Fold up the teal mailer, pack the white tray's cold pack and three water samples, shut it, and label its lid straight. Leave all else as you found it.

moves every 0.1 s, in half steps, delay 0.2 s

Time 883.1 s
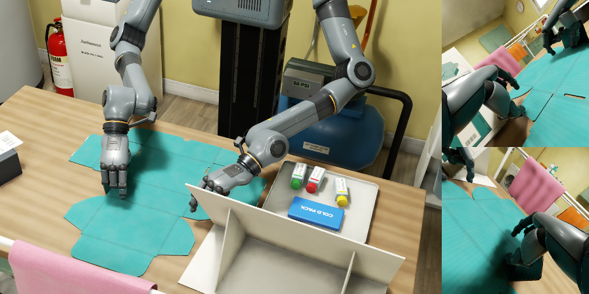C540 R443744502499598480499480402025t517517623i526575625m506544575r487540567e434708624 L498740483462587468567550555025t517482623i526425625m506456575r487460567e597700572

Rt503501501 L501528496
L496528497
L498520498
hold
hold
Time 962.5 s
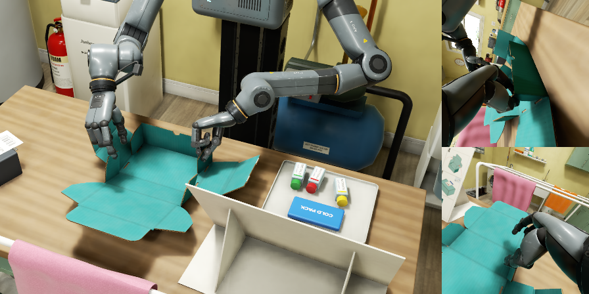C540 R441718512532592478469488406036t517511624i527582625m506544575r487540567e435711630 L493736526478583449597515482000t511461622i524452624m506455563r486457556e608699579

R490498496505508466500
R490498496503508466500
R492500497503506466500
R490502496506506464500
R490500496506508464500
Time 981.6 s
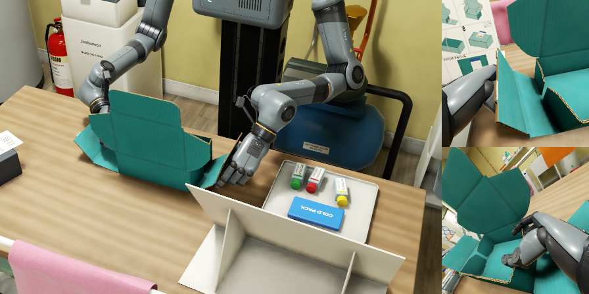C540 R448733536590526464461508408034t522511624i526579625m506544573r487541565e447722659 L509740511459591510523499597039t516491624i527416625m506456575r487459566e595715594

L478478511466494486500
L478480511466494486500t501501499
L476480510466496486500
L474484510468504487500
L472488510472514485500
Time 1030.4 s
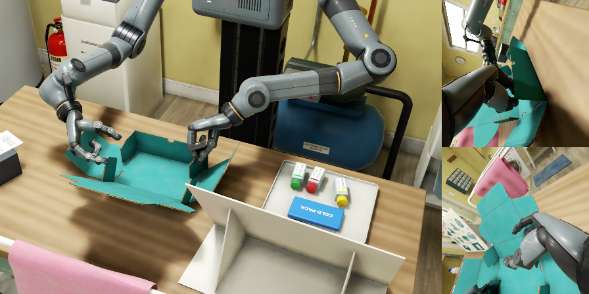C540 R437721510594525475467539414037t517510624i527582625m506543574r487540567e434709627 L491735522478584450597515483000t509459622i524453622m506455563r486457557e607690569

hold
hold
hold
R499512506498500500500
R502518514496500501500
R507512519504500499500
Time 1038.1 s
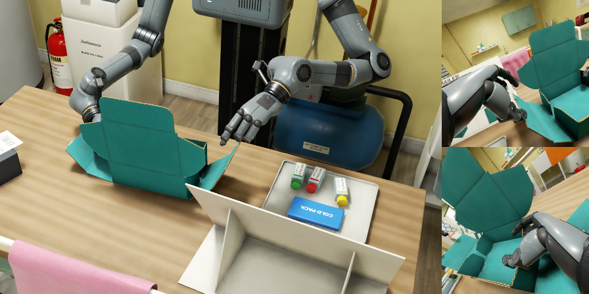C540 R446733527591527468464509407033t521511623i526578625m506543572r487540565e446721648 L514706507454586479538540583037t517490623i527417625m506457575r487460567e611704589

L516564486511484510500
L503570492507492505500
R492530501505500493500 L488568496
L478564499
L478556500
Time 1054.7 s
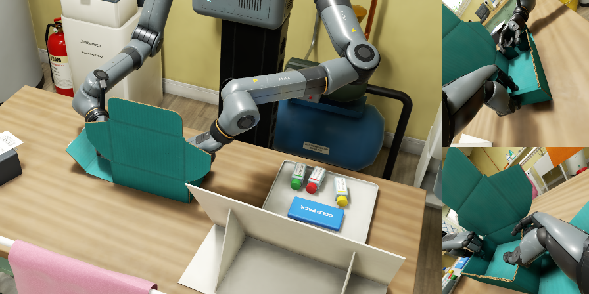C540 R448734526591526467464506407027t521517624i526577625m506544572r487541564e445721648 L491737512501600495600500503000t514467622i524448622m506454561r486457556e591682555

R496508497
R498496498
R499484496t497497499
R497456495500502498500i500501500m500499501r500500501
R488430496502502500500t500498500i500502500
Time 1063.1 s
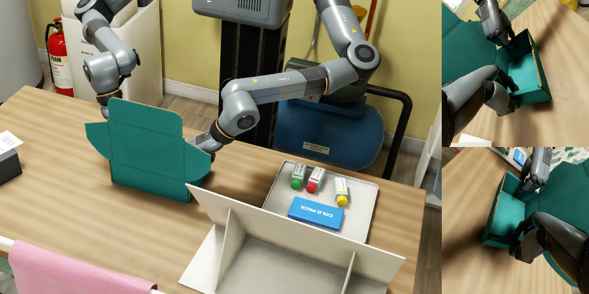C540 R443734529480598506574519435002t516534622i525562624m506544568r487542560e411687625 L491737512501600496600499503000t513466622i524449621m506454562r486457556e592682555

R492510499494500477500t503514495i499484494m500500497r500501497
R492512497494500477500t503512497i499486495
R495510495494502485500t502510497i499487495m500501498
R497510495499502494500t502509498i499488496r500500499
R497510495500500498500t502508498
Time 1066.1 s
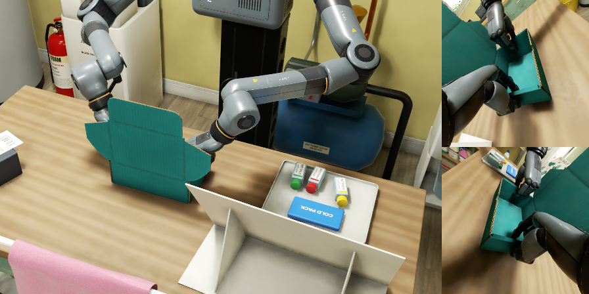C540 R443737529499600498576500435004t513533622i525560624m506545564r486542556e411691630 L491737512501600496600499503000t513465622i524448622m506454562r486457556e592682555

R492548501
R490552500
R490552500
hold
hold
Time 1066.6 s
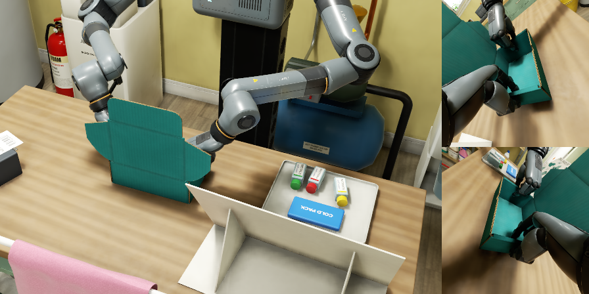C540 R444738529498600497576499435005t513531623i525560623m506545562r486543556e411692630 L491737512501600496600499503000t513465622i524448622m506454562r486457557e591682555

hold
hold
R489554502t504513497i499490498
R489556502t504512497i499492498
R489558502t504511497
Ri499493498
Rt504510498
hold
Ri499494498
Rt504510498
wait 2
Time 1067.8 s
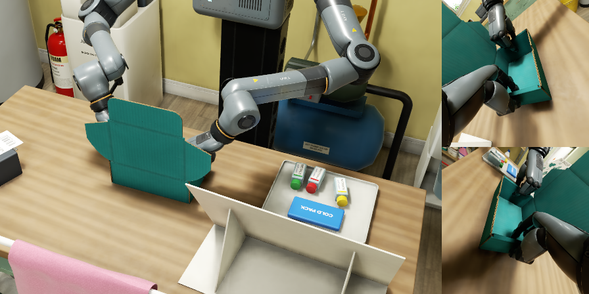C540 R444738529497600496576499435007t514530623i525560623m506546561r486543555e411692630 L491737512501600496600499503000t513465622i524448622m506454562r486457556e591682555

R489546504
R489538504i500494499
R489530502
R489520502
R490512500
R492504501
R492496499
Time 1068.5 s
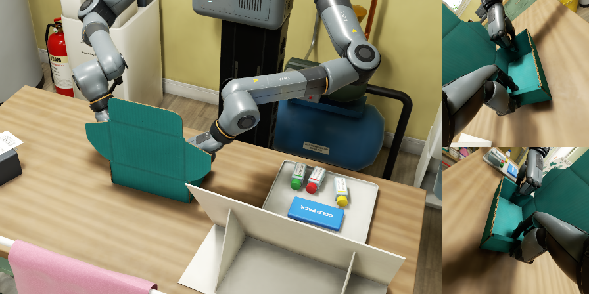C540 R443738529497600498576501435006t514531623i525562624m506546562r486543556e411692630 L491737512501600496600499503000t513465622i524448622m506454562r486457556e592682555

R494490497t502506498
R495494495
Rt501504499i499489497
hold
hold
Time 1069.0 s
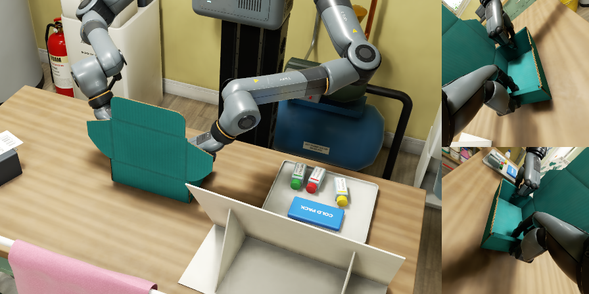C540 R443735530498600500576502435005t515533623i525564625m506545564r486543556e410691630 L491737512501600496600499503000t513465622i524449622m506454562r486457556e592682555

R497504495500500500500
hold
Ri499489496
hold
Ri499490497
Rt501502500i500496499
Rt501500500i500500501
Rt500500499
Rt500500499i500499500
Rt500501500
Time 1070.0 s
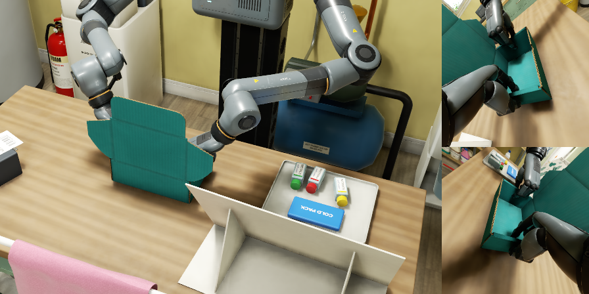C540 R443735530498600500576501435006t515533623i525565626m506545564r486543556e410691630 L491737512501600496600499503000t513466622i524449622m506454562r486457556e592682555

R499506492t500500501 L507536497
Ri500496499
R497502493i500496499
R495500493i499495498
R495500493502502500500t500501499
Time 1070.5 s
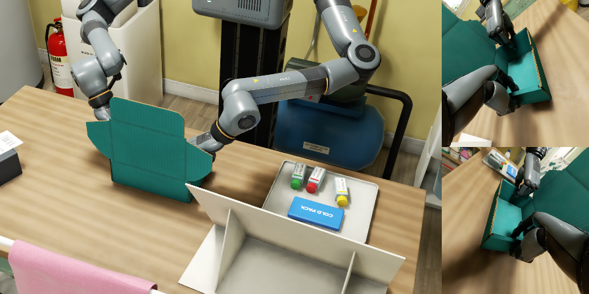C540 R443735530498600499576501435007t515532623i525566626m506545564r486543556e410691630 L491737512501600496600499503000t513466622i524449622m506454562r486457556e592682555

Ri499494498
hold
Rt502500501m500499511r500498510
R495504495t502504500i499492498m500498510r500498509 L505536497
Rt503513496i499484494m500499506r500499505
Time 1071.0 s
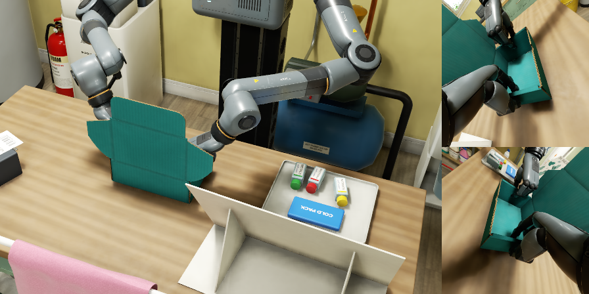C540 R443734530498600500575502434006t515533623i525565625m506545564r486543556e410690630 L491737512501600496600499503000t513465622i524449622m506454562r486457556e592682555

Rt504524490i498474489m500500497r500501498
Rt504529487i497469485m500500497r500500497 L505536497
Rm500500497r500500497
Rm500500497r500500497
hold
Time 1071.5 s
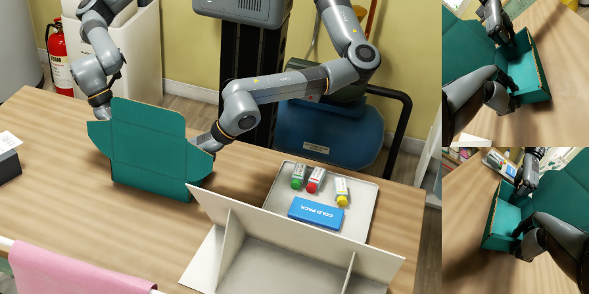C540 R443734530498600500575502434001t516536622i525563624m506544570r487541562e410690630 L491737512501600496600499503000t513465622i524449622m506454562r486457556e592682555

Rm500500497r500501497
Rm500500497
hold
Rt506527487m500501498r500501499
hold
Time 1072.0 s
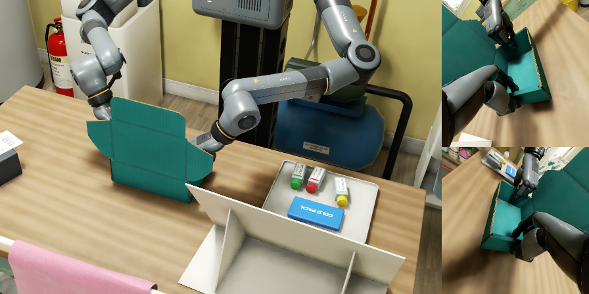C540 R443734530498600500575502434000t515536622i525562624m506544566r487542558e410690630 L491737512501600496600499503000t513466622i524449622m506454562r486457556e592682555

hold
R495514493t506525489i498472487
R495522493t505521491i498476489r500500499
R497526495t504518493i498478491
R499528496t504516494i498480492
R499534496t504515494i498482493
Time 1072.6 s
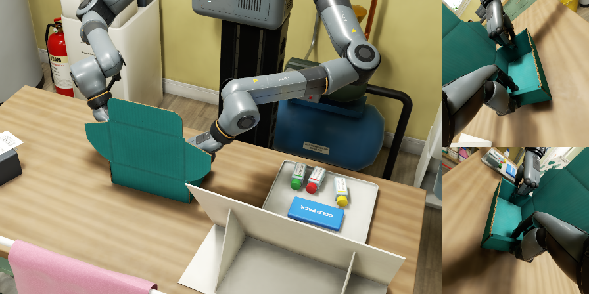C540 R442736529498600499575501434001t515536622i525562624m506545564r486543556e410691630 L491737512501600496600499503000t513466622i524449622m506454562r486457556e592682555

R499540496t503515495i498483494
R497540495t504515496i499485495 L507536495
R496538497t504515496
Ri499487496
Rt504515495
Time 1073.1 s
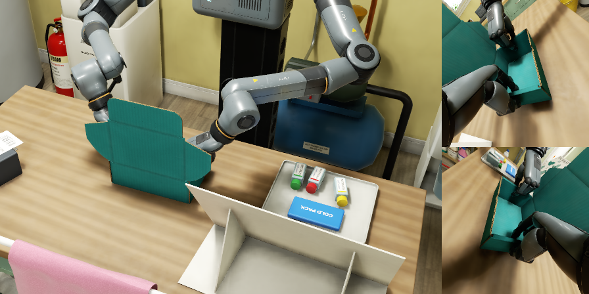C540 R443737529498600498575500434003t514533623i525561623m506545564r486543556e411692630 L491737512501600496600499503000t513465622i524449622m506454562r486457556e591682555

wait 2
R494540499
R494546499i499488497
R494550499
R494554499t505515496
hold
R492554501
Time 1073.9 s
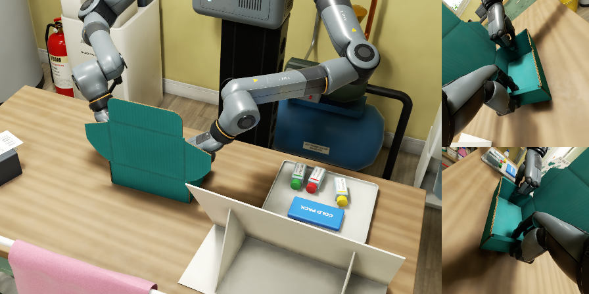C540 R443738529498600497575500434004t514532623i525560624m506545562r486543556e411692630 L491737512501600496600499503000t513465622i524448622m506454562r486457556e591682555

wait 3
R492556501t504514496i499490497
R492558501t504513497i499492498
R491558503t504512497
Rt504511497i499493498
hold
Rt504511498i500494498
L505536495
hold
Rt504510498
hold
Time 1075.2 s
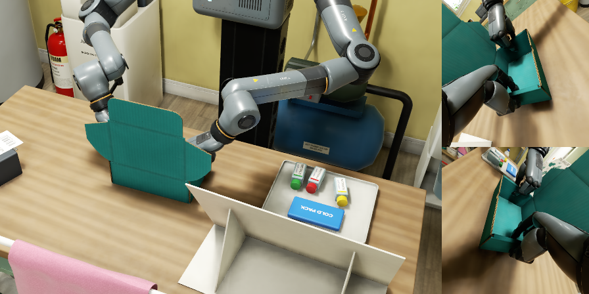C540 R443738528497600495576500435006t514531623i525560623m506545561r486543555e412692630 L491737513501600497600499503000t513465622i524448622m506454562r486457556e591682555

R491554503
R493542503514502504500
R494528501516502513500
R496514501518502517500 L507536495
R498502500515500519500
R500488498511500520500
R501480496509500520500t502507498i499492498
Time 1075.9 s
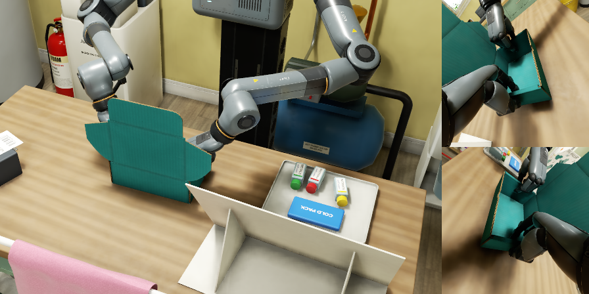C540 R443738529489599502575510434005t514532623i525562624m506545563r486543556e411691628 L491737512501600497600499503000t513465622i524448622m506454562r486457556e592682555

R499486494t501505498i499492498
Rt501503499i499492498r500500501
Rm500500501
Rt501504499i499490497
Rt502509498i499484495r500500501
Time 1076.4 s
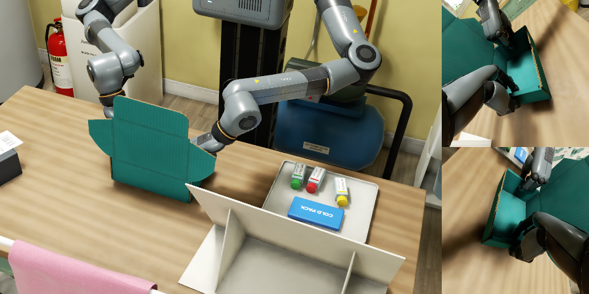C540 R444734529477597507573522435006t515533623i525565625m506545564r486543556e411688624 L492737512501600497600500503000t513465622i524448622m506455561r486457556e592682555

Rt503520493i498473489m500500502r500499502
Rt505533484i497462479m500500501r500499501
Rt505534483i496460477
Rt506534483m500500499r500501499
Rm500500498
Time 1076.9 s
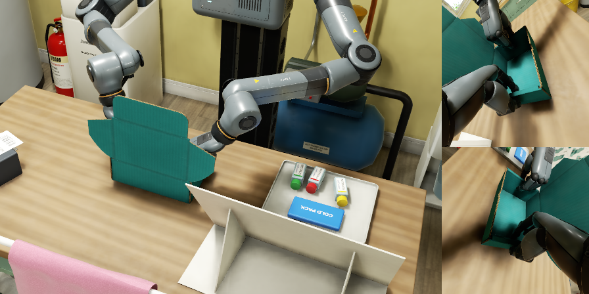C540 R444734529477597507573522435002t514535622i525563625m506545565r487542558e412688624 L492737512501600497600499503000t513465622i524449622m506455561r486457556e592682555

Rt507533483i498473484r500501499
hold
hold
R497504495497500491500
R497504495495500483500
R494504497495498481500
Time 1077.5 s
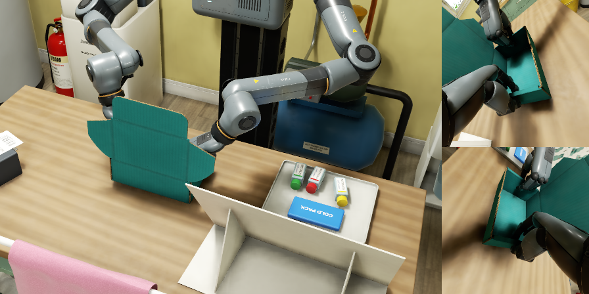C540 R443734529477597507572522435000t513538622i524555622m506545564r486543557e411688624 L492737512501600497600499503000t513465622i524449622m506455561r486457556e592682555

R494504497495498479500 L504536499
R495504495493500479500i498472482r500500499
R492504497493500479500
R492504497494500477500
R492504497495500479500
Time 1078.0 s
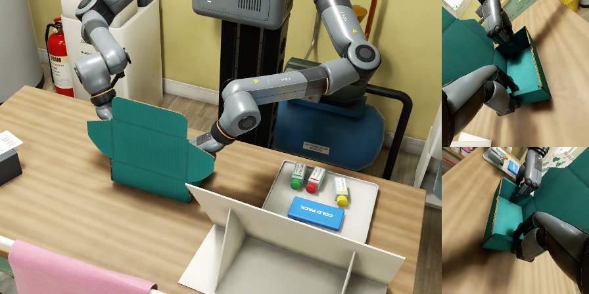C540 R443734529494600501575505434000t513538622i524554622m506545564r486543557e410690629 L491737512501600497600499503000t513465622i524449622m506455561r486457556e592682555

R495504495498500486500
R495504495 L504536499
hold
hold
hold
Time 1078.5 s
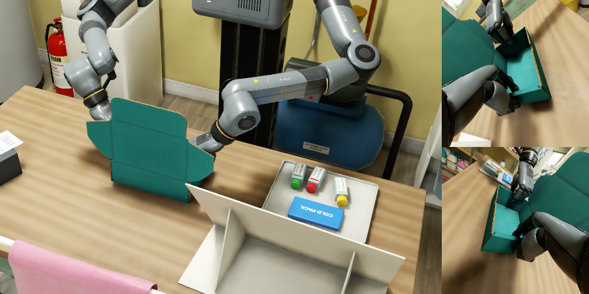C540 R443734530507600496575492434000t512538622i524554622m506546564r486543556e410692632 L491737512501600497600499503000t513465622i524449622m506455561r486457556e592682555

R497510495502500502500t510530485i498474484
R499518496503500505500t509528486i498475485
R499522494503500505500t509527487i498476486
R501524494505500507500t508526488i498477487
R503524494505500507500
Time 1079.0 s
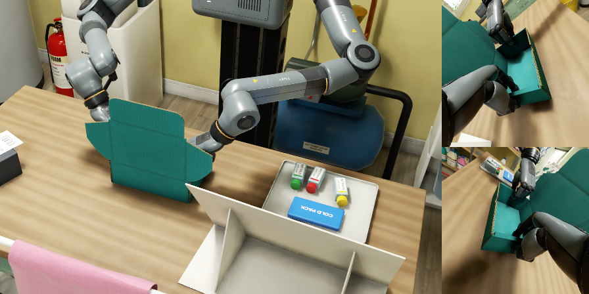C540 R442736530504600497575495434000t513538622i524554623m506545563r486543556e411692632 L491737512501600497600499503000t513466622i524449622m506454562r486457556e592682555

R503528494505498507500t508525488i498478487 L509536497
R503530494
Rt507525488i498479488
Rt507526489i498480489 L509536497
hold
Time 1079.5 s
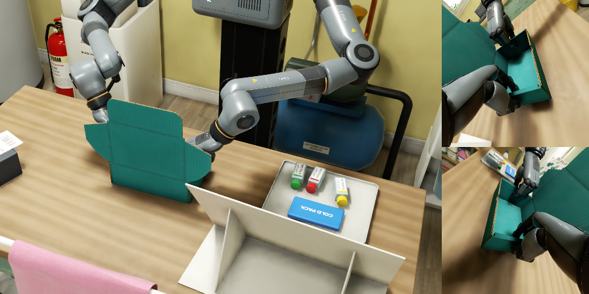C540 R442737529499600498575499434000t513537622i524554622m506545562r486543556e411692631 L491737512501600497600499503000t513465622i524449622m506454562r486457557e591682555

hold
R499506492502500500500 L499506492502500500500 B500500500
hold
R499508492 L499508492
hold
L500508500
L498508500
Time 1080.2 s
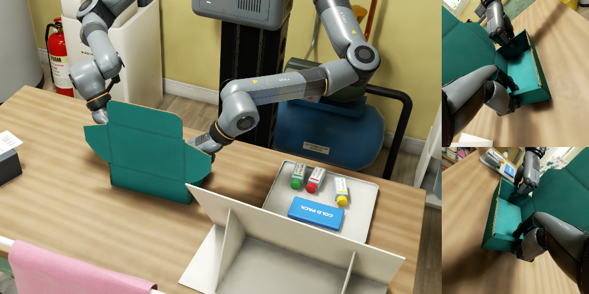C540 R442736528499600498575499434000t513538622i524554622m506545563r486543556e411692631 L491737511502600497600499503000t513465622i524448622m506454562r486457557e592681555

R500502498500500500500 L500502498500500500500 B500500500
hold
hold
hold
Rt507522491i499481490 Lt506475490i499518490
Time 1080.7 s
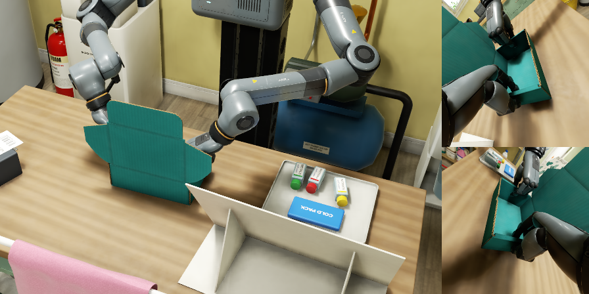C540 R442736528499600498575499434000t513538622i524554622m506545563r486543556e411692631 L491737511502600496600498503000t513465622i524448622m506454562r486457557e592681555

Rt503510497i499491496 Lt503488496i500508496
Rt500499500i500501500 Lt500501500i500499500m500500501
Lm500500501
Rt500499500i500501500 Lt500501500i500499500m500499500
Rt500498500i500502500 Lt500501500i500498500m500499500
Rt500497500i500504500 Lt500503500i500497500m500501500
Rt503488500i501512501m500499505r500498504 Lt502510500i501487501m500503505r500502504
Rt504489501m500499506r500497506 Lt503509500i501487502m500504508r500501505
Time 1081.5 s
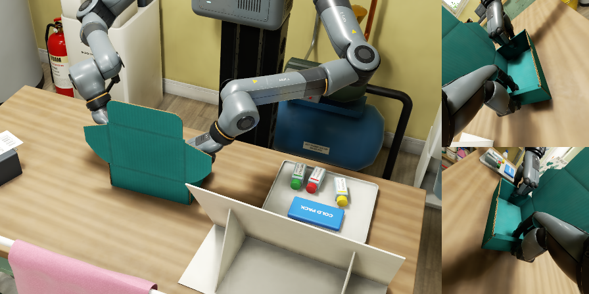C540 R442736528499600498575499434000t512535622i524557623m506545563r486543556e411692631 L491737511502600497600499503002t513468623i524445622m506454562r486457557e592681555

Ri501507501m500500511r500498507 Lt503506501m500501509r500501505
Rt502497501i500502501m500500510r500499506 Lm500500509r500501505
Rm500502509r500500505 Lt501500501i500499501m500497511r500501505
R498508498m500501508 Li500499501m500497511
Rm500502508 Lm500497511
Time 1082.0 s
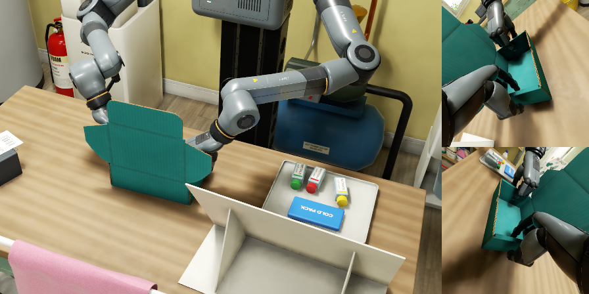C540 R442736528499600497575499434016t516524623i525569624m506543571r487540564e411692631 L491736511501600496600499503016t516477623i525432624m506457569r487459563e592681555

Rm500502508 Lm500497510
Ri500501500 Lm500497509
R500508498506498499500 L500512502507498497500m500497509
R502504502 L503508505509498497500
R504490503 L503494507m500497507
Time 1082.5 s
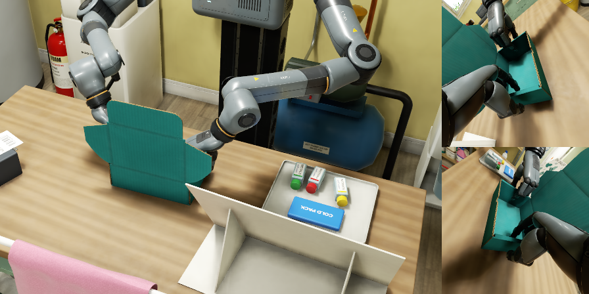C540 R442735528499600497575499434016t516524623i525569625m506543576r487540567e411692631 L491735511501600496600499503017t516477624i526431625m506457575r487459566e592681555

R502472502 L501476508
R500456500m500502501 L499458504m500498505
R500450500m500499495 L498446502m500501496
R500454500m500499494 L498448502m500502494
R498454500t500498500i500501500m500498495 L500450500m500502493
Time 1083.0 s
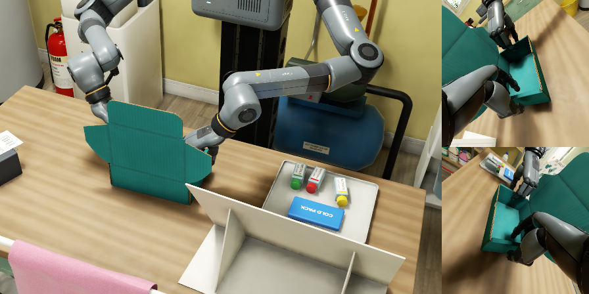C540 R442730529499600499575500434017t516524623i526569625m506545581r487540567e409690630 L492730512502600499600498504018t516477624i526431625m506454583r487459566e593679554

R487464504503510494500t500497500i500502500 L525460494502490500500t500502500i500497500m500501496
R472478512504522486500t500498500i500501500 L560476489502476500500t501500500i500500499
R465488517503528480500t500496500i500504500 L581488487500466500500t501505500i501495500
R465488517503530480500t501499500i500501500 L585490485500464502500t501500500i500499500
R465490517505530481500t501494500i501506500 L584494481500466500500t500506499i501494500
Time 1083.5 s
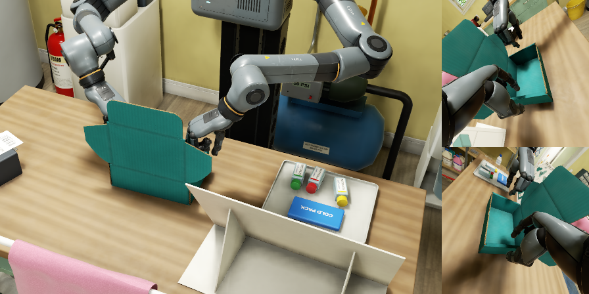C540 R440719530504600501570498428019t516521623i526571625m506544575r487540567e407687632 L498719511502600500599498512019t516478624i526429625m506456576r487459566e599674555

R463490518505530481500t500499500i500501500 L581500476500466500500t500501500i500499500e557472533
R465490517503530480500t500494500i501506500 L579506472500466500500t500506500i501495500
R467490517503530480500 L580512470500466500500t500501500i500499500
R469488515503530480500 L580514470500466500500t500506500i501494500
R473488514505530481500i500501500 L580514468500464500500t500501500i500499500
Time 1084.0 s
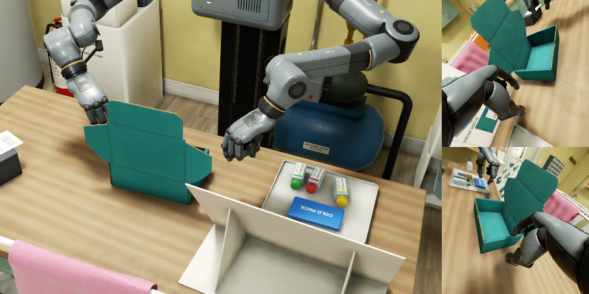C540 R431716535523597500546489412026t517517623i526576625m506544575r487540567e404688643 L520718505501600500590499544025t517482624i526425625m506456575r487459566e617668565

R474488512505530481500 L578514468500464500500t500506500i501495500
R472488512503530480500 L578516468500466500500t500501500i500499500
R472486512503530480500 L578514468500466500500t500506500i501494500
R474488512505530481500 L578514468500466500500t500501500i500499500
R474486512505530481500 L578514468498466500500t500506500i501495500
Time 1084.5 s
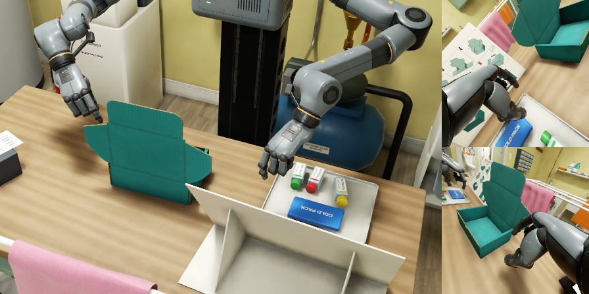C540 R423712538541591494516486402031t517514623i526579625m506544575r487540567e404690652 L542722497500600501570499571034t517488624i527420625m506456575r487459566e626664573

R474486512503528480500 L580514468498466500500t500502500i500499500
R474486510503528480500 L580514468500466500500t500506500i501494500
R476486510505530481500 L576514470500466498500t500503500i500499500
R476486508505530481500 L554510478500474498500t500506500i501494500
R474486508503530480500 L524504492t500509500i501491500
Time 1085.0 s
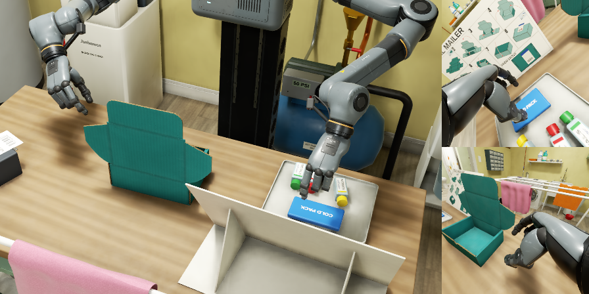C540 R417708541554583484487490401031t517514623i526579625m506544575r487540567e404691660 L563725488499600500544500590041t517493624i527415625m506456575r487459566e630661579

R474484510503530480500
R476484508503530480500
R483490505502522486500
hold
hold
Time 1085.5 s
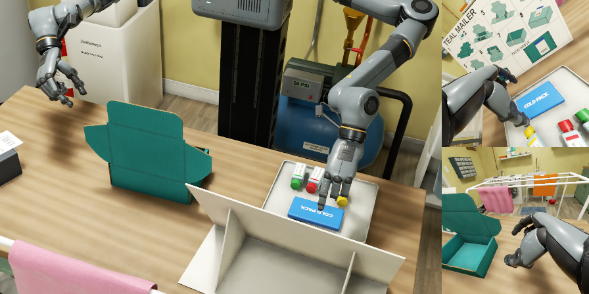C540 R410703543562572470458499409031t517514623i526579625m506544575r487540567e406692667 L570727485500600501533499594056t517503624i528405625m506456575r487459566e631661580

hold
hold
R500498502
R502498502 L501498504
R503498505 L503496507
hold
